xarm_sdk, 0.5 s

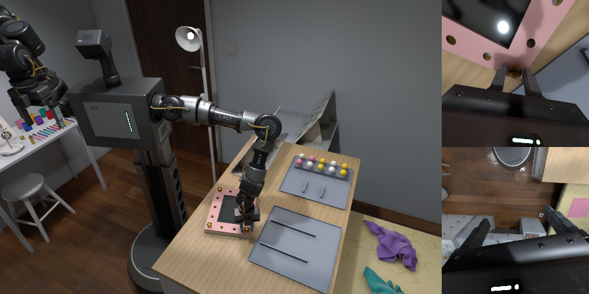R 384 -51 672, 0 0 -100, 0 100 0, 110. L 204 565 43, 0 0 -100, -25 97 0, 33. Base. Camera 1014 683 1100, -78 -20 -59, -21 98 -6
right.set_servo_cartesian([383.7, -51.0, 672.3, -180.0, 0.0, 180.0])
right.set_gripper_position(850)
left.set_servo_cartesian([204.2, 565.1, 43.0, 179.9, -0.1, -165.3])
left.set_gripper_position(259)
base.move(0.0, 0.0, 0.0)

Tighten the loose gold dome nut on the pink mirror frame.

left.set_servo_cartesian([204.0, 565.1, 43.0, 180.0, -0.2, -165.2])
left.set_gripper_position(97)
base.move(-0.1, 0.1, 0.0)
